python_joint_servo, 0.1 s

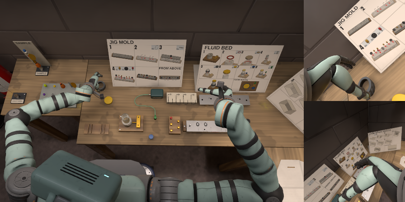R joints -7 96 49 123 -127 107 -85, 383 -395 479, 62 50 -60, 32 -86 -39, 81, tips 13 -10 103, 18 89 104, 3 90 105. L joints 66 44 -81 90 37 -59 105, 587 122 100, 23 -10 -97, -97 2 -23, 76, tips 12 5 104, 20 -83 105, 5 -83 105. Torso joints 354. Base. Camera 43 -186 1187, 38 1 -93, 1 -100 0
right.servo_j([-0.125, 1.671, 0.856, 2.139, -2.225, 1.866, -1.491])
right.gripper.move(0.081)
right.move_thumb(0.013, -0.010, 0.103)
right.move_index(0.018, 0.089, 0.104)
right.move_middle(0.003, 0.090, 0.105)
left.servo_j([1.145, 0.772, -1.407, 1.570, 0.653, -1.037, 1.826])
left.gripper.move(0.076)
left.move_thumb(0.012, 0.005, 0.104)
left.move_index(0.020, -0.083, 0.105)
left.move_middle(0.005, -0.083, 0.105)
torso.move(0.354)
base.move(0.000, 0.000, 0.000)

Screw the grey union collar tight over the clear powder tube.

right.servo_j([-0.125, 1.670, 0.857, 2.139, -2.225, 1.867, -1.493])
left.servo_j([1.178, 0.691, -1.443, 1.363, 0.821, -0.996, 1.702])
